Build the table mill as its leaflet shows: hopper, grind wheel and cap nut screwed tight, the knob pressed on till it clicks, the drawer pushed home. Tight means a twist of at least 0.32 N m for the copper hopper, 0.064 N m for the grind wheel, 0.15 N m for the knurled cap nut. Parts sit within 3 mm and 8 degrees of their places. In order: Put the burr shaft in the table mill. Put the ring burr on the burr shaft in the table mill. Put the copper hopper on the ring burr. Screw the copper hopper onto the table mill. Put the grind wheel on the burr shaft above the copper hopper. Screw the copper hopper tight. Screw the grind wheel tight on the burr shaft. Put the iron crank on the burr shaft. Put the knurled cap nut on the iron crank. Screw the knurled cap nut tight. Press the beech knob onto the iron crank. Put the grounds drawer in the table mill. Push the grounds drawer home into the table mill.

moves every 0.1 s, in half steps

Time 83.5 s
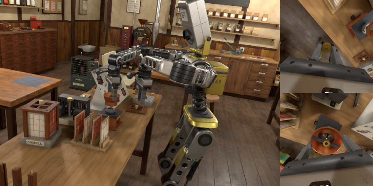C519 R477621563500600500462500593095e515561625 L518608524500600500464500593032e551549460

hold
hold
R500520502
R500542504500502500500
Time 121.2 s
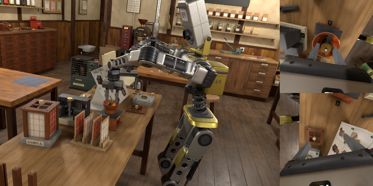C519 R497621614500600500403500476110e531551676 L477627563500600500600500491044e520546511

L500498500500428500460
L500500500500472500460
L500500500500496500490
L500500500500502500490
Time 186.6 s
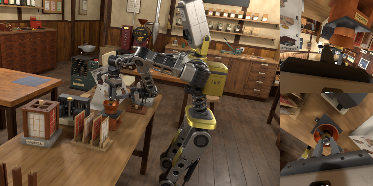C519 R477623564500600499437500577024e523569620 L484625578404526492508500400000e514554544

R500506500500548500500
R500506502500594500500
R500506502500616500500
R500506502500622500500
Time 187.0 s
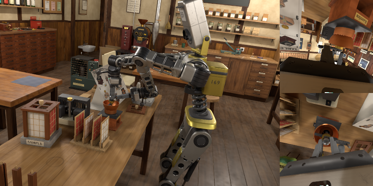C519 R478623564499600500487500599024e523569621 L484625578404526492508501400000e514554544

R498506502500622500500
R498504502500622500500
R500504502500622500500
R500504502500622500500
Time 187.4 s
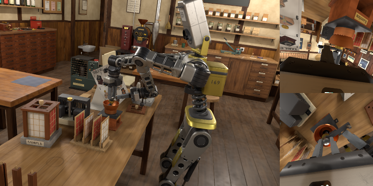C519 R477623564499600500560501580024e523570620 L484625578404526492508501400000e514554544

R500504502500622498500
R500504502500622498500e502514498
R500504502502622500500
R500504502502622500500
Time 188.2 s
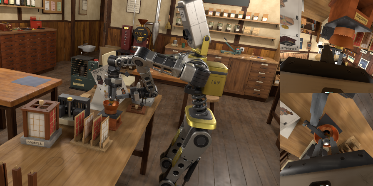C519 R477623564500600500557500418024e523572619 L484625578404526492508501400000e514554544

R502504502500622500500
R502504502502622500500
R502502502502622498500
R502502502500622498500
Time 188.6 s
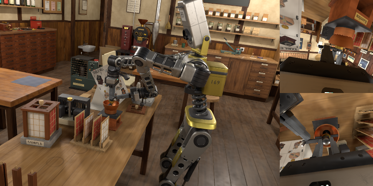C519 R477623564500600500472500404024e523573620 L484625578404526492508501400000e514554544

R500502502500620498500
R500502502500620498500
R500502500502622500500e504512496
R502502500502620500500
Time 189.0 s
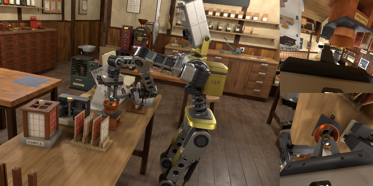C519 R477623564500600499413500451024e523574619 L484625578404526492508500400000e514554544

R500502500500620500500
R500502502500614500500
R500502502500576498500
R500502500500534500512
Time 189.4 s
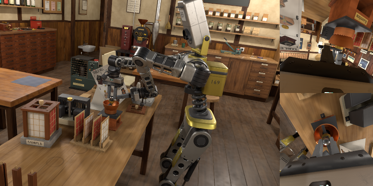C519 R477623564500600499406500535024e524576619 L484625578404526492508501400000e514554544

hold
hold
hold
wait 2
R500498500500450500500
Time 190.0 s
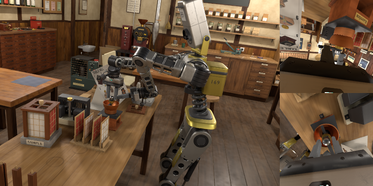C519 R477623564500600500408500539036e524576619 L484625578404526492508500400000e514554544

R500498500500402500500
R500500502500382500500
R500500500500380500500
R500500500500380500500
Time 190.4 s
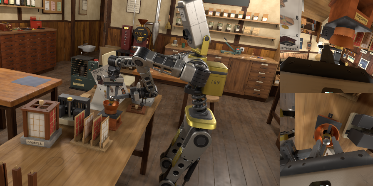C519 R478623564500600499404500472036e523574620 L484625578404526492508500400000e514554544

R500498498500380500500
R500498500500380500500
R500500500500380500500
R500500500500380500500
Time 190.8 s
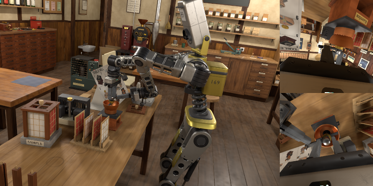C519 R478623564501600500471500404036e523572619 L484625578404526492508500400000e514554544

R500500500500380502500
R500500500500380502500
R500500500500380500500e500502498
R498500500500380500500
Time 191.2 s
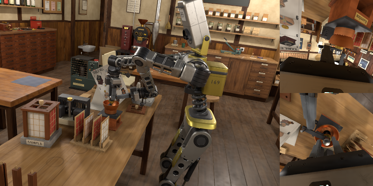C519 R478623564500600500556500417036e523572620 L484625578404526492508500400000e514554544

R500500500500380500500
R500500500500380500500
R500500500500380500500
R500500500500380500500
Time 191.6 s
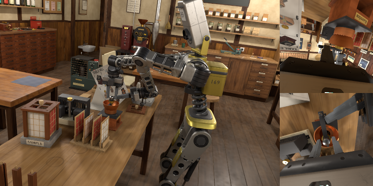C519 R477623564500600500600500490036e523571620 L484625578404526492508500400000e514554544

R500500500500380500500
R500500500500380500500
R500500500500380500500
R500500500500378500500
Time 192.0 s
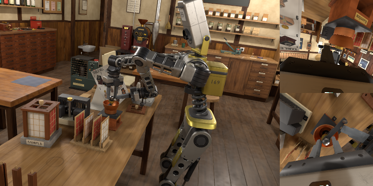C519 R478623564500600500570500571036e523570620 L484625578404526492508500400000e514554544

R500500500500378500500
R500500500500380500500
R500500500500380500500
R500500500500380500500
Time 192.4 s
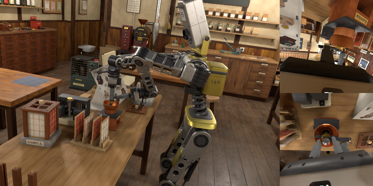C519 R478623564500600500489500599036e523569621 L484625578404526492508500400000e514554544

R500500500502388500464
R498500500502430500500
R500500500500474500500
hold
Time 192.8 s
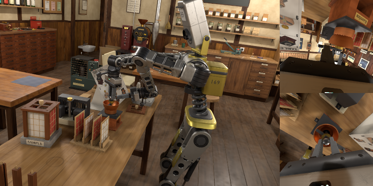C519 R477623564500600500440500580024e523568620 L484625578404526492508501400000e514554544

R500500500500508500500
R500500500500550500500
R500500500500594500500e500510498
R500500500500616500500
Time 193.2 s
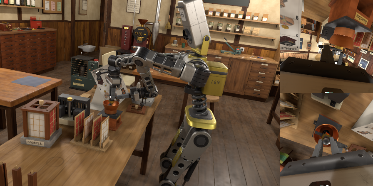C519 R477623564500600500471500596024e523569620 L484625578404526492508501400000e514554544

R500500500500620500500
R500500502500620500500
R500500502500620500500
R498500502500620500500
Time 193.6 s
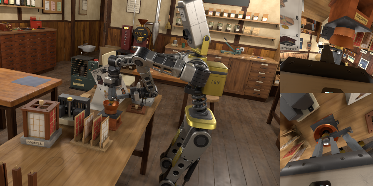C519 R478623564500600499555500583024e523570620 L484625578404526492508501400000e514554544

R498500502502620500500
R500500502502620500500
R500500502502620500500
R500500502500620500500
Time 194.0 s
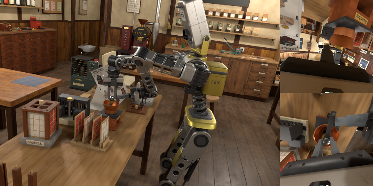C519 R477623564500600500598500521024e523570620 L484625578404526492508501400000e514554544

R500500502500620500500
R500500502500620500500
R500500502502620500500
R500500502502620500500e502510498
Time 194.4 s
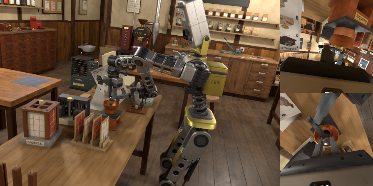C519 R477623564500600499571499430024e523571620 L484625578404526492508500400000e514554544

R500500502502620500500
R500500502502620500500
R502500502502620500500
R502500502502620500500
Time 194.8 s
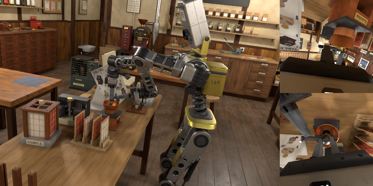C519 R477623564500600499491499400024e523573620 L484625578404526492508501400000e514554544

R500500502502620500500
R500500502502620500500
R502500502500620498500
R502500500500620498500
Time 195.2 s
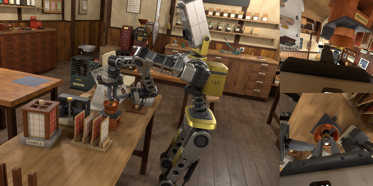C519 R477623564500600500417499444024e523574620 L484625578404526492508501400000e514554544

R500500500500620498500e504512496
R500500500500620500500
R500500500500614500500
R500500500500576500500
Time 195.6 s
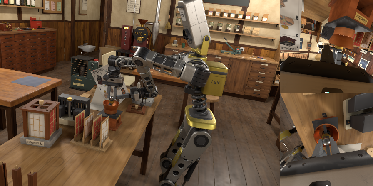C519 R477623564500600500404500527024e524576619 L484625578404526492508500400000e514554544

R500500500500534500512
hold
hold
hold
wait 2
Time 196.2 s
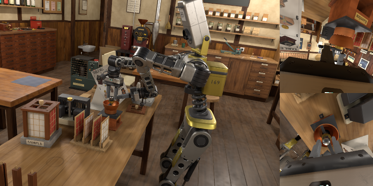C519 R477623564500600500409500541036e524576619 L484625578404526492508500400000e514554544

R500500500500450500500
R500500500500402500500
R500500500502382500500
R500500500502380500500
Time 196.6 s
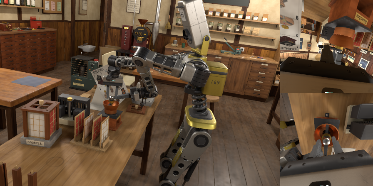C519 R477623564500600500400500496036e523575619 L484625578404526492508500400000e514554544

R500500500500380500500
R500500500500380500500
R500500500500380500500
R500498500500380500500
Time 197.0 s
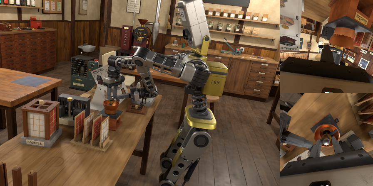C519 R478623564500600500449500414036e523573619 L484625578404526492508500400000e514554544

R500500500500380500500
R500500500500380500500
R500500500500380500500
R500500500500380500500
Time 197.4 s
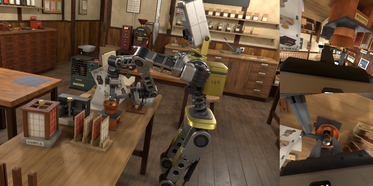C519 R477623564500600500534500406036e523571620 L484625578404526492508500400000e514554544

R500500500500380500500
R500500500500380500500
R500500500500380500500e500500502
R500500500500380500500
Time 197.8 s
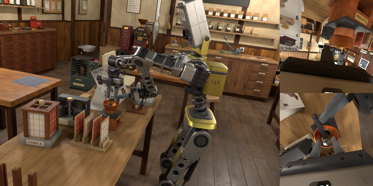C519 R478623564500600500590500457036e523571620 L484625578404526492508500400000e514554544

R500500500500380498500
R500500500500380500500
R500500500500380500500
R500500500500380500500
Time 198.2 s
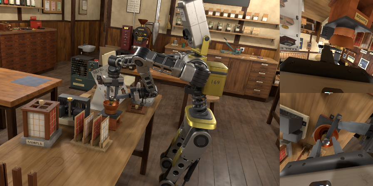C519 R478623564500600500585500552036e523570620 L484625578404526492508500400000e514554544

R500500500500380500500
R500500500500378500500
R498500500500380500500
R500500500500380500500
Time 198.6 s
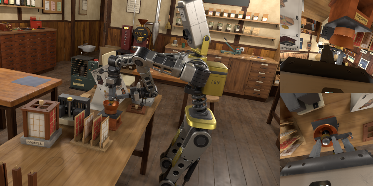C519 R477623564500600500524500597036e523569620 L484625578404526492508500400000e514554544

R500500500500380500500
R500500500500388500464
R500500500500428500500
hold
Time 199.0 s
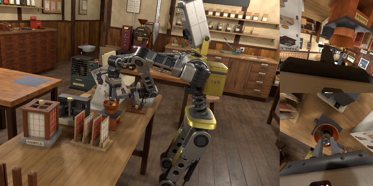C519 R478623564500600500443500582024e523568620 L484625578404526492508500400000e514554544

hold
R500500500500508500500
R500500500500550500500
R500500500500594500500e500510498
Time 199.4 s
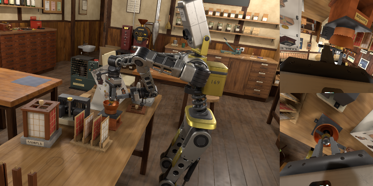C519 R478623564500600499454500589024e523568621 L484625578404526492508500400000e514554544

R500500500500614500500
R500500500500618500500
R500500502500620500500
R498500502502620500500
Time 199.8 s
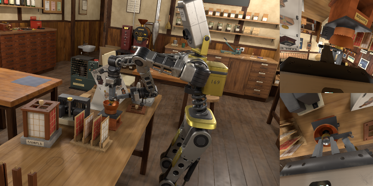C519 R478623564500600499526501596024e523570620 L484625578404526492508501400000e514554544

R498500502502620500500
R500500502500620500500
R500500502500620500500
R500500502500620500500
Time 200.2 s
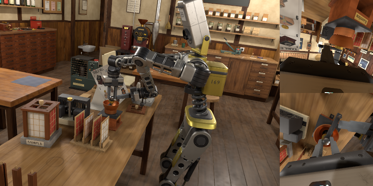C519 R477623564500600500595500531024e523570620 L484626578404526492508501400000e514554544

R500500502500620500500
R500500502502620500500
R500500502502620500500
R500500502500618500500
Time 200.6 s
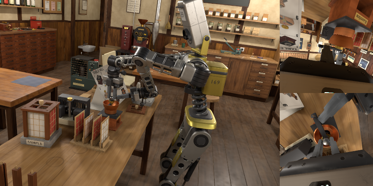C519 R477623564500600500584500446024e523571620 L484626578404526492508501400000e514554544

R500500502500618500500e500512498
R500500502502620500500
R502500502502620500500
R502500502502620500500
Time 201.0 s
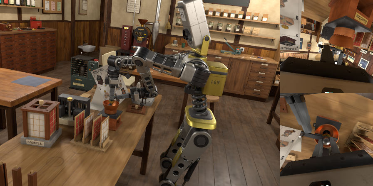C519 R477623564500600500523500403024e523573620 L484625578404526492508501400000e514554544

R500500502502620500500
R500500502502620500500
R500500502502620500500
R502500502500620500500
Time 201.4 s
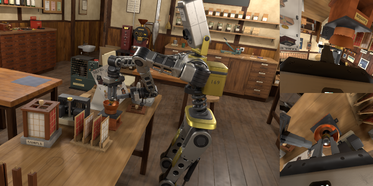C519 R477623564500600500439500420024e523574620 L484625578404526492508501400000e514554544

R502500500500620500500
R500500500500618498500
R500502500500618498500
R500502500500612500500
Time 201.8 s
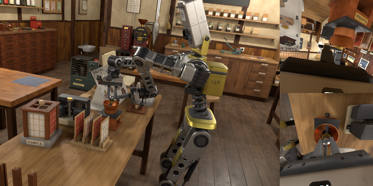C519 R477623564500600500400500496024e523575619 L484625578404526492508501400000e514554544

R500500500500576500500
R500500500500534500512
hold
hold
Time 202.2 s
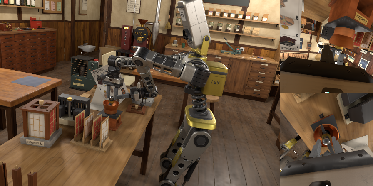C519 R477623564500600500409500541036e524575619 L484625578404526492508501400000e514554544

R500500500500500500500
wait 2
R500500500500450500500
R500500500500402500500e500500498
R500500502500382500500
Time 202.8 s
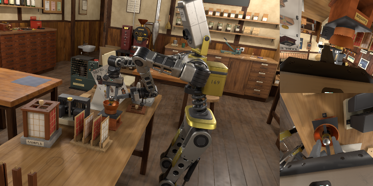C519 R477623564500600500400500507036e524575619 L484625578404526492508500400000e514554544

R500500500500380500500
R498498500500380502500
R500500500500380500500
R500500500500380500500
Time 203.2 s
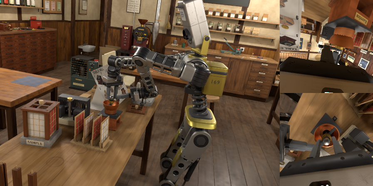C519 R477623564500600500431500428036e523574619 L484625578404526492508500400000e514554544

R500500500500380500500
R500500500500380500500
R500500500500380500500
R500500498500380500500
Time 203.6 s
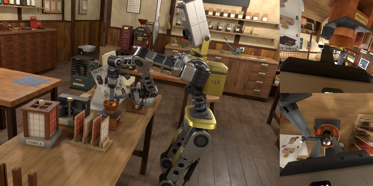C519 R477623564501600500501500400036e523572619 L484625578404526492508500400000e514554544

R500500498500380500500
R500500500500380500500
R500500500498380500500
R500500502498380500500
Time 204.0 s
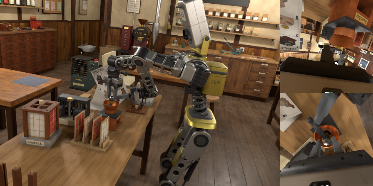C519 R477623564500600500585500447036e523571620 L484625578404526492508500400000e514554544

R500500500500380500500
R500500500500380500500
R500500500500380500500
R500500500500380500500
